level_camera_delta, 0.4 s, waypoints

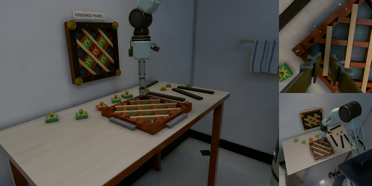R 5 275 958, -1 100 0, 2 0 -100, 25. Base. Camera 359, -1 29 96, 100 3 0

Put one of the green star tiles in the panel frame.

R417478538500547500514 B500500500
